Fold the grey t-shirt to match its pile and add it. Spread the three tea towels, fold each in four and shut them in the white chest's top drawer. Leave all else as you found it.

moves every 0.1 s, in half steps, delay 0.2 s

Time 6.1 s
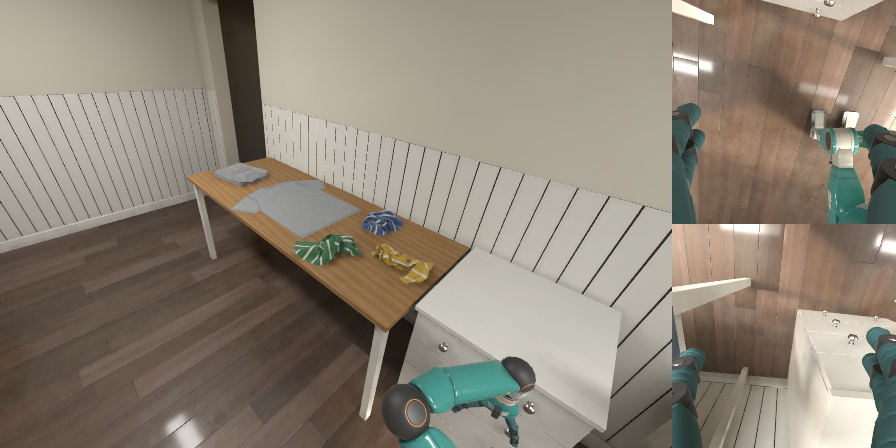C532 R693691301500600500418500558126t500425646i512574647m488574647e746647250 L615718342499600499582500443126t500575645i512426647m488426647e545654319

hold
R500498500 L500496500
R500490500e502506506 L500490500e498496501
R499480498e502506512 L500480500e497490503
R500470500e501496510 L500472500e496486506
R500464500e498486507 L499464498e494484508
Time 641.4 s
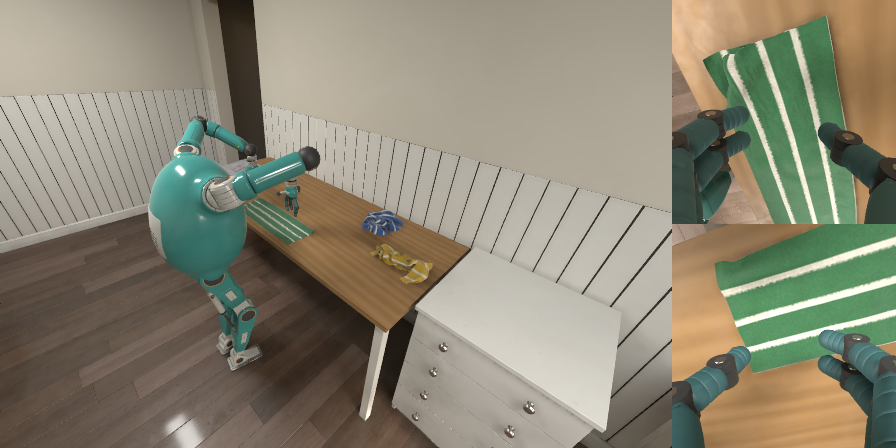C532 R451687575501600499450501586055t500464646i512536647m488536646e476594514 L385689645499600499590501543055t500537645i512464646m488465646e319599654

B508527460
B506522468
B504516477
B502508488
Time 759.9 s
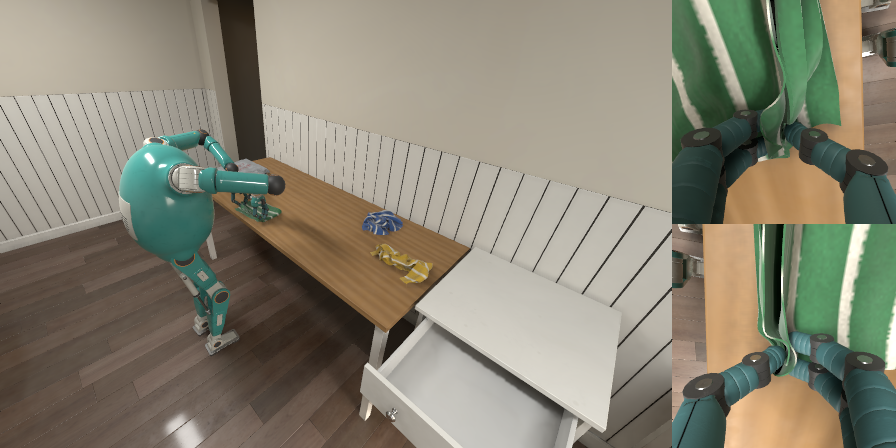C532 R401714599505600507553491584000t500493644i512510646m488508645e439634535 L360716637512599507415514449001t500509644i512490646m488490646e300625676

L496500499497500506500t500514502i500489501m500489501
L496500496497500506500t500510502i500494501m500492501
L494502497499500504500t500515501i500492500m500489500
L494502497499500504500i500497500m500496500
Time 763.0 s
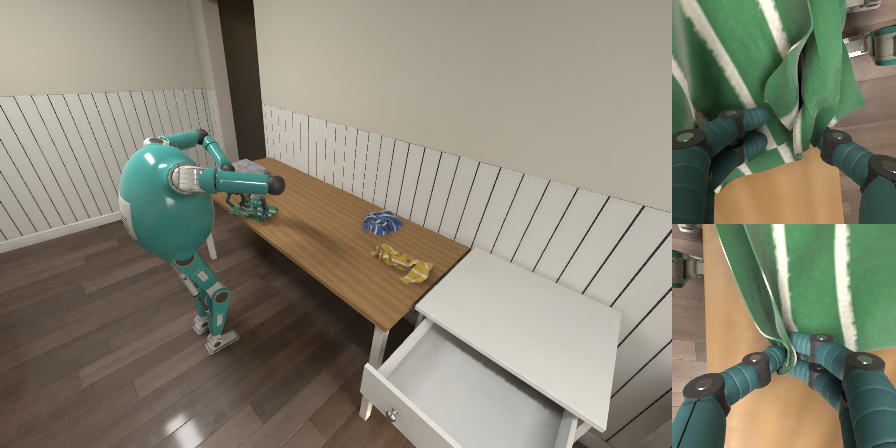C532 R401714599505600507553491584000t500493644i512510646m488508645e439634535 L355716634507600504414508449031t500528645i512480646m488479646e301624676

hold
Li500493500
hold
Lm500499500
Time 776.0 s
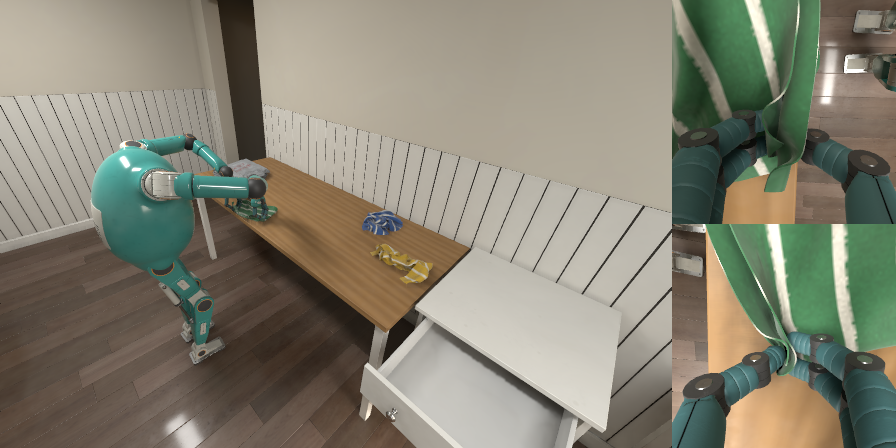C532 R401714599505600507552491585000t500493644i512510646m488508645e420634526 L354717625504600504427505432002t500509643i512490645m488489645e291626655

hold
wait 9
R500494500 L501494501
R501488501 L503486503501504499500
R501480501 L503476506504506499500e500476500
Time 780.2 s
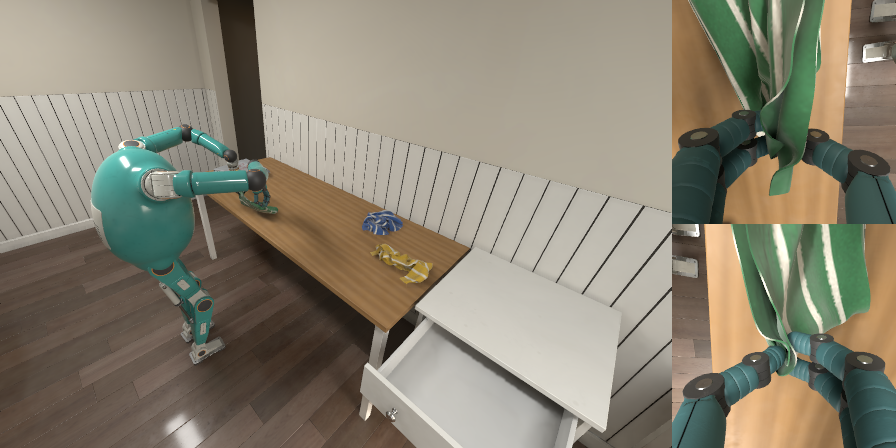C532 R404694603508599509556488582000t500493644i512510646m488508645e421624526 L363694638508599509421512440002t500509643i512490645m488490645e290613655

R497458500e499470501 L500456503500496500500
R492456497500504500500 L494456497500496500500
R486458491499506501500 L492456491497496500500
R480456486499506501500 L486456488497496500500
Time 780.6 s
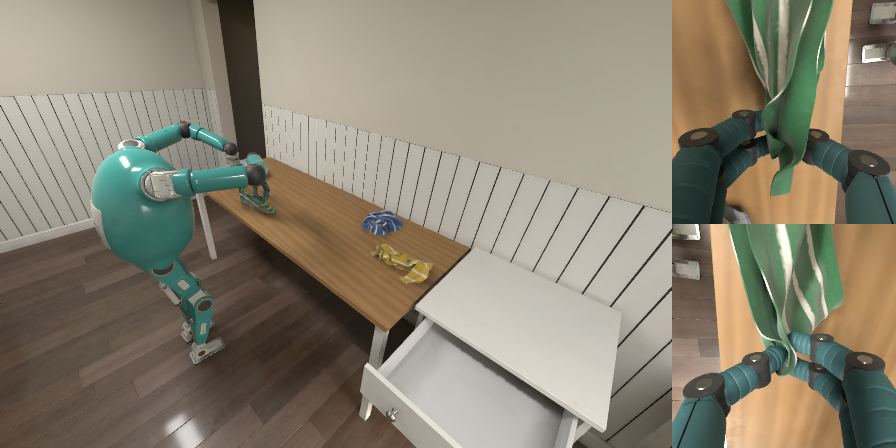C532 R404683603509599509559488580000t500493644i512510646m488508645e421617526 L363683639508599509423512438002t500509643i512490645m488490645e288607655

R475458480499506501500 L482458484499496501500
R472462474499506501500 L478464480499496501500e486470497
R471468473499506501500 L475468477499496501500
R469476471500506503500 L474476476499496501500
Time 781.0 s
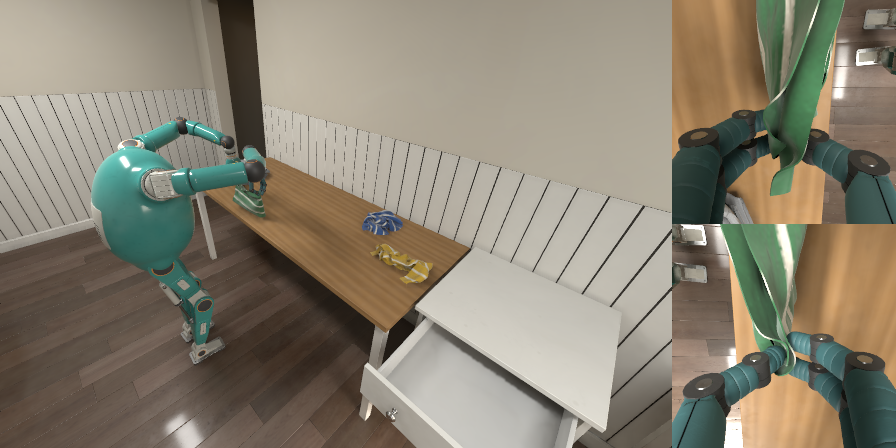C532 R400675600508599508562489578000t500493644i512510646m488508645e421614524 L361675637508599508424511435002t500509643i512490645m488490645e286603655

R469484471 L474482476499496501500
R471488473499504501500 L475486474499496501500
R474490476497504503500 L475490474499496501500
R478494480 L476496478499496501500
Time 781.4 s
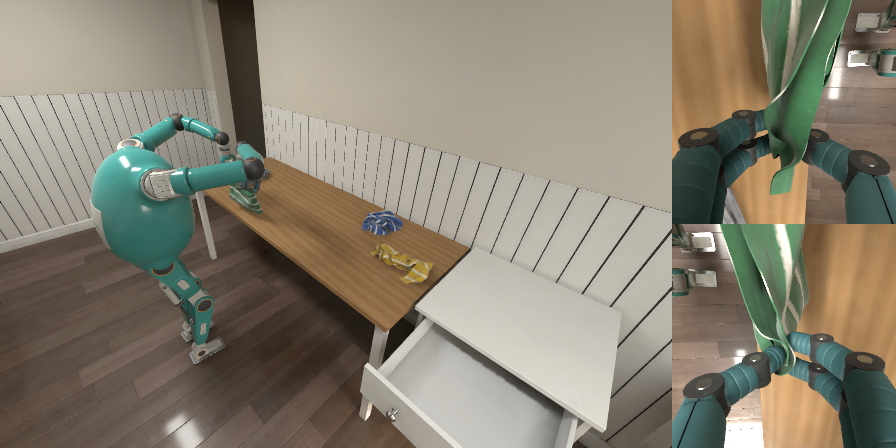C532 R393669593507599508565490575000t500493644i512510646m488508645e422610521 L354669631507599507427510433002t500509643i512490645m488490645e282598655

R485496484499502501500 L482498484499498501500
R492500491 L492498491
Lt500490496
hold
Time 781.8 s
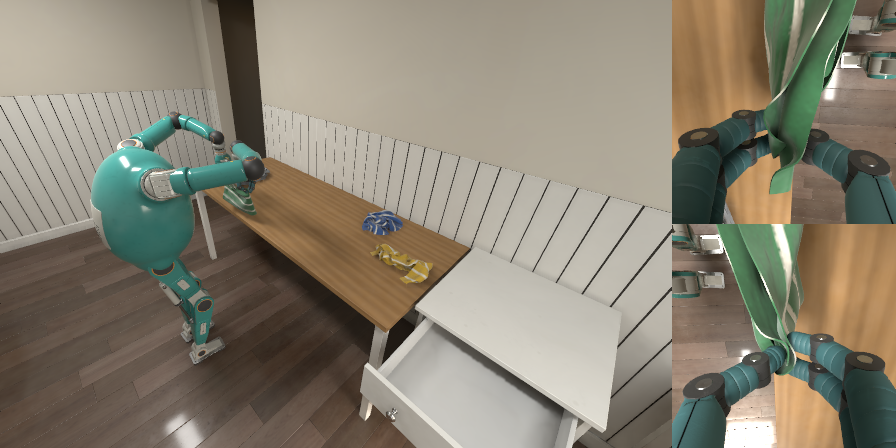C532 R389668589506600506567491574000t500493644i512510646m488508645e422609519 L350668627506600507428509431002t500509643i512490645m488490645e280597655

hold
Li500508498m500509497
Li500508497
hold
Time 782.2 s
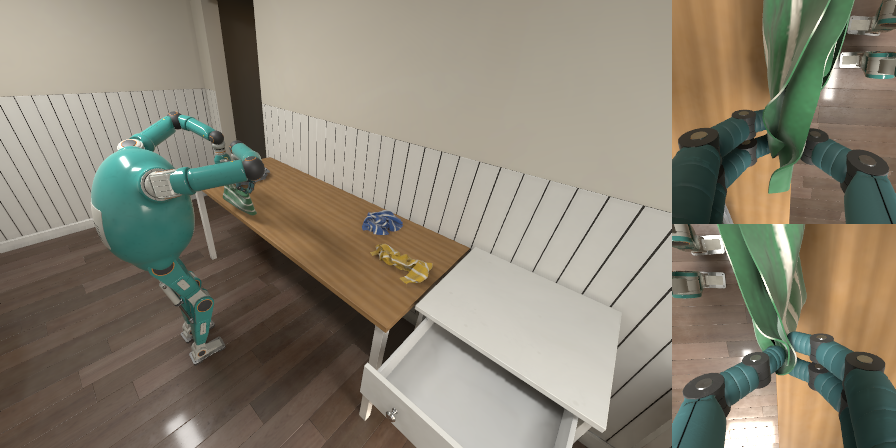C532 R388668589506600506567492574000t500493644i512510646m488508645e422609520 L350668627506600506428509431002t500509643i512489645m488490645e280597655

Lt500489495i500508497
hold
Lm500510496
L499500499
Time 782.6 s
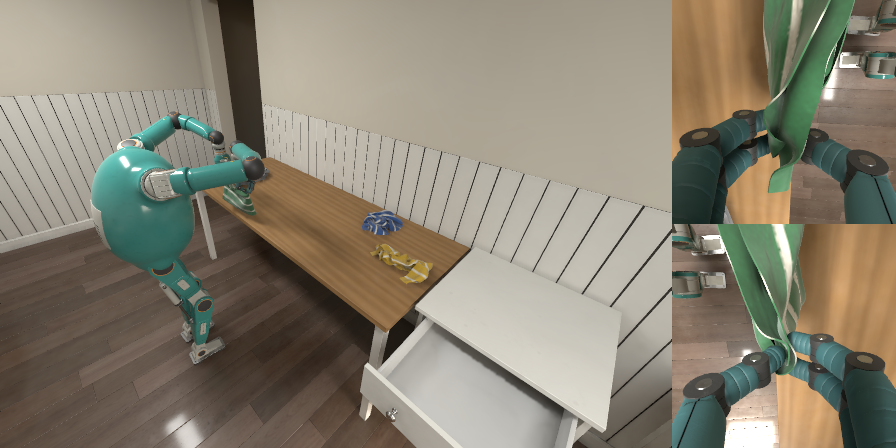C532 R388668589506600506567492574000t500493644i512510646m488508645e422609520 L350668627506600506428509431002t500509644i512490645m488490646e280597655

B500499500
L500500500i500509497 B500498500
B500496500
B499493500
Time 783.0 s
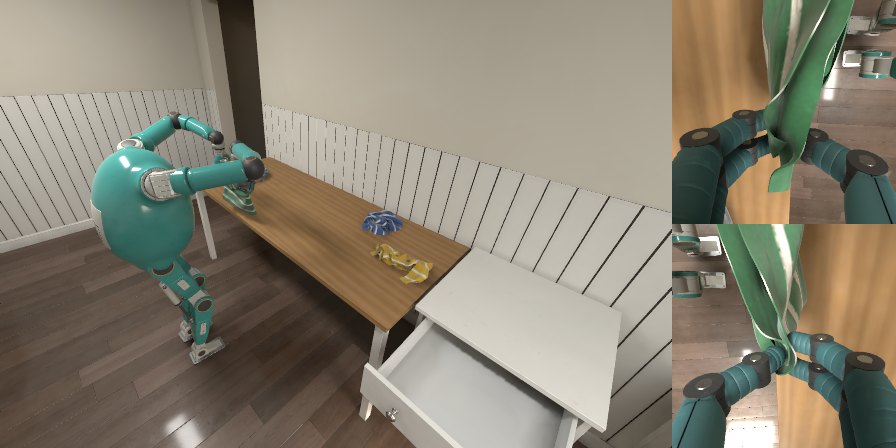C532 R389668589506600506567492574000t500493644i512510646m488508645e422609519 L350668626506600506428509431002t500509644i512490645m488490646e280597655

B499491500
B499490500
B499488500
B498486500
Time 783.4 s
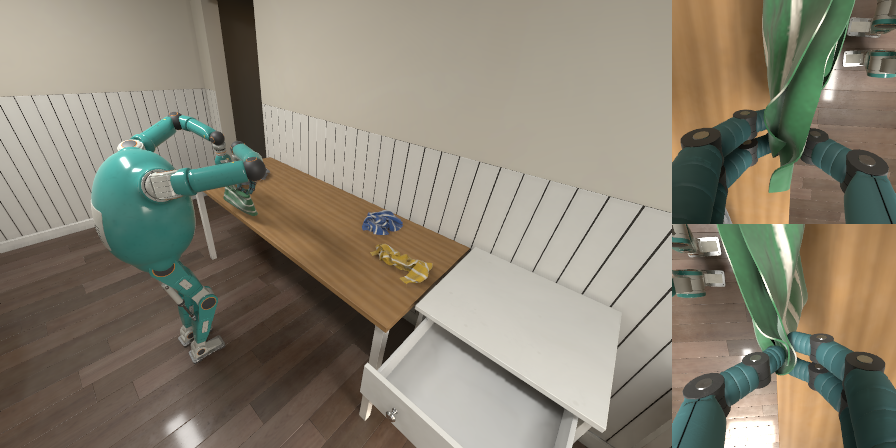C532 R391668586506600506567492574000t500493644i512510646m488508645e424609517 L352668624506600506428509431002t500509644i512490646m488490646e282597653

B498484500
B498483500
B498481500
B498479500
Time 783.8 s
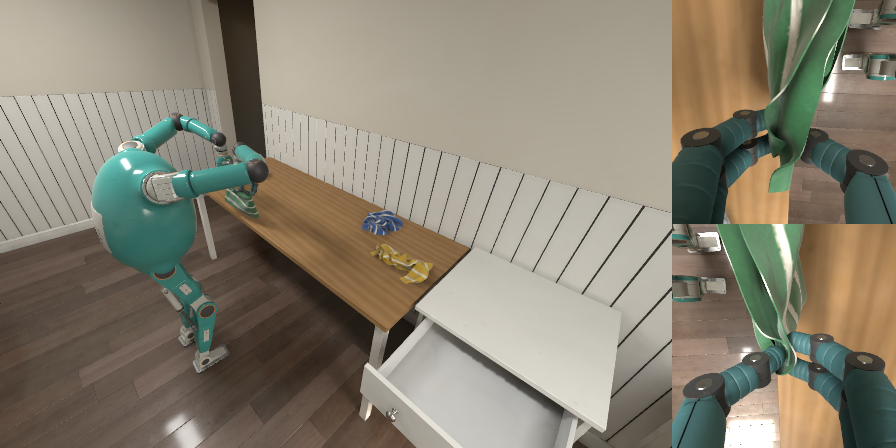C532 R395668581506600506567492574000t500493644i512510646m488508645e427609513 L356668619506600506428509431002t500509644i512490646m488490646e285597648

B498477501
B498476501
B497475500
B497473500
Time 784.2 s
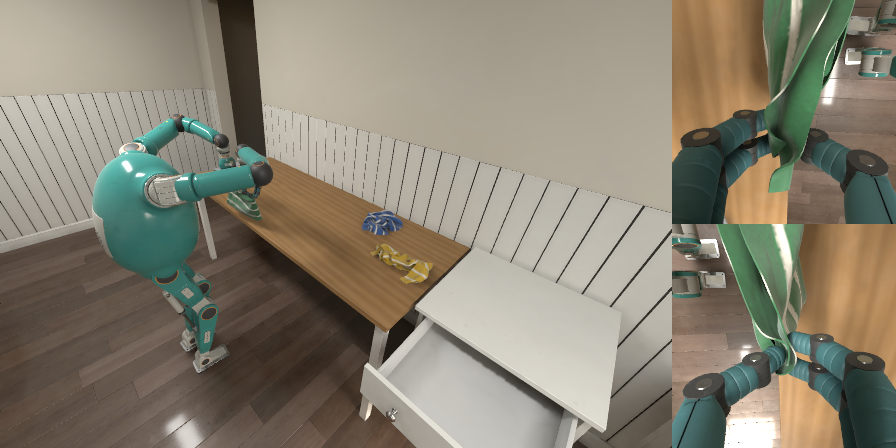C532 R402668573506600506567492574000t500493644i512510646m488508645e435609504 L363668611506600506428509431002t500509644i512490646m488490646e293597640

B497471500
B497470500
B497469500
B496467500
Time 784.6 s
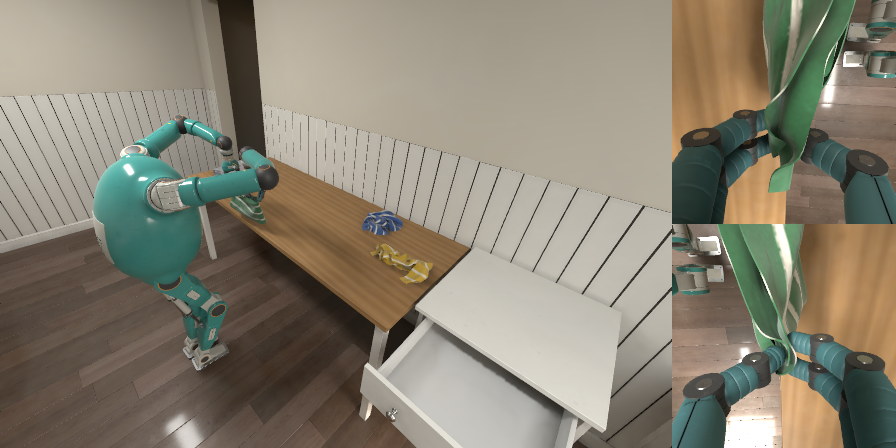C532 R409668564506600506567492574000t500493644i512510646m488508645e443609495 L371668601506600506428509431002t500509644i512490646m488490646e301597630

B496466501
B496466501
B497465500
B496463500
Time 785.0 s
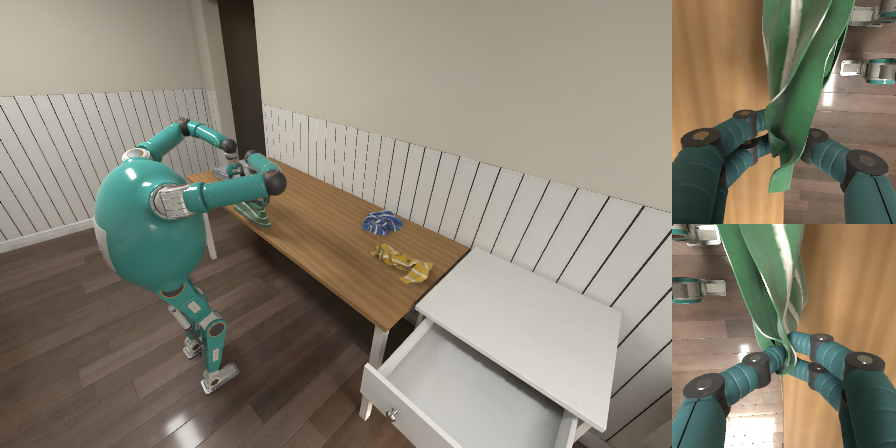C532 R419668553506600506567492574000t500493644i512510646m488508645e452609484 L380668590506600507428509431002t500509644i512490646m488490646e310597619

B496462500
B496462500
B496462500
B496461501
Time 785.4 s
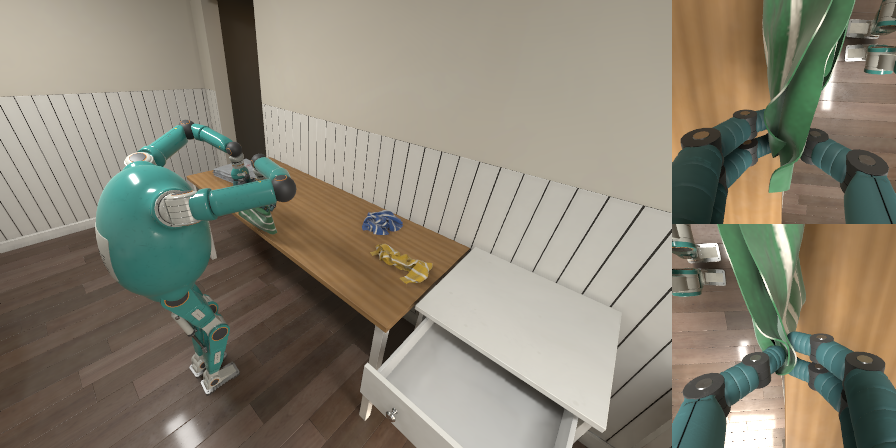C532 R429668540506600506567492574000t500493644i512510646m488508645e463609471 L391668578506600507428509431002t500509644i512490646m488490646e320597606

B496460501
B496459500
B496459500
B495459500
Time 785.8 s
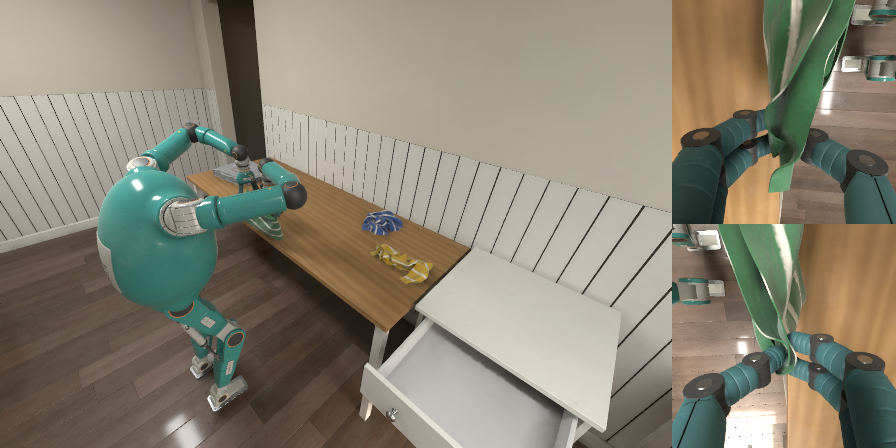C532 R439668529506600506567492574000t500493644i512510646m488508645e471609461 L400668566506600506428509431002t500509644i512490646m488490646e329597596

B495459501
B496460500
B496459500
B496459500
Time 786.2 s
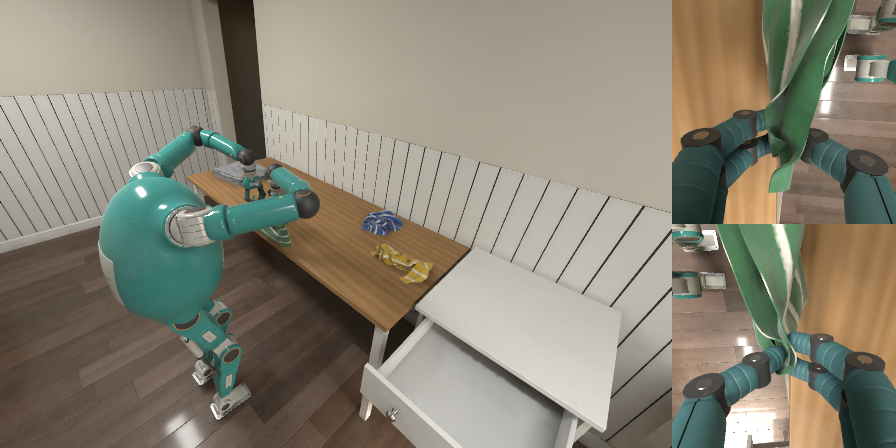C532 R452668513506600506566492574000t500493644i512510646m488508645e486609444 L413668551506600507428509431002t500509644i512490646m488490646e343597579

B496459501
B496460501
B495461500
B495461500
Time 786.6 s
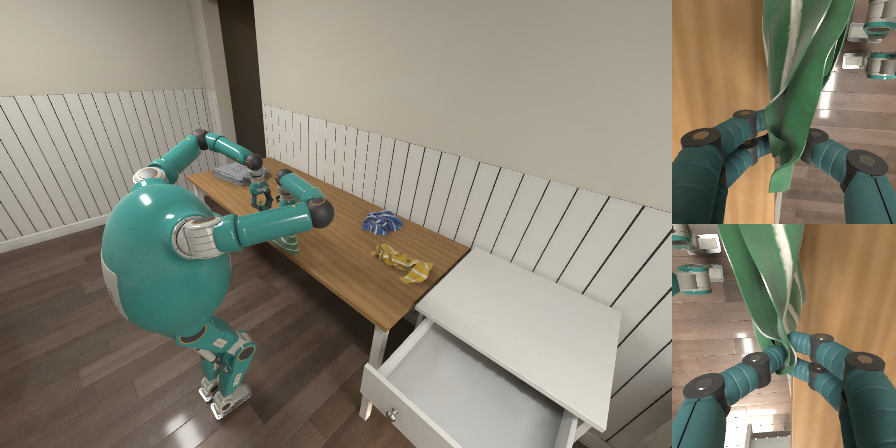C532 R463668500506600506566492574000t500493644i512510646m488508645e497609431 L425668537506600507428509431002t500509644i512490646m488490646e354597566

B496461500
B496462500
B496463500
B497464501
